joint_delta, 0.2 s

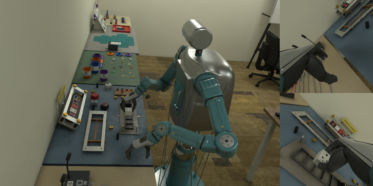R joints 21 19 -44 122 -1 -93 46, 413 -96 102, 0 1 -100, 100 3 0, 39, tips 16 20 124, 20 74 125, 3 74 125. L joints -16 66 0 129 35 -58 43, 381 359 122, 0 0 -100, -100 1 0, 73, tips 15 -3 124, 21 -91 126, 4 -91 125. Torso joints 348. Base. Camera 530 1299 1023, -11 -87 -49, -99 8 9

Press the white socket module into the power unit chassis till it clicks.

R480481477475454516529485t503532490i500479495m501489497 Lt500500500i500500500m500500500
